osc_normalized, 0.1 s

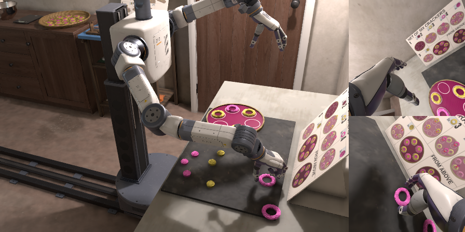R 697 -406 34, 0 0 -100, 82 57 0, 64, tips 15 7 125, 24 86 125, 6 87 125, -10 40 66, -22 39 60. L 599 -15 356, 0 0 -100, -100 0 0, 96, tips 15 12 123, 21 -106 124, 4 -106 125, -13 -107 122, -28 -104 102. Base. Camera 781 -1352 894, -35 76 -54, 92 38 -6

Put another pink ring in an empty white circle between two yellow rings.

[0.002, -0.003, -0.010, 0.000, 0.000, 0.000, -0.35, 0.000, 0.000, 0.000, 0.000, 0.000, 0.000, 0.000, 0.000, 0.000, 0.000, 0.000, 0.000, 0.000, 0.000, 0.000, 0.000, 0.000, 0.000, 0.000, 0.000, 0.000, -1.00, 0.000, 0.000, 0.000, 0.000, 0.000, 0.000, 0.000, 0.000, 0.000, 0.000, 0.000, 0.000, 0.000, 0.000, 0.000, 0.000, 0.000, 0.000]
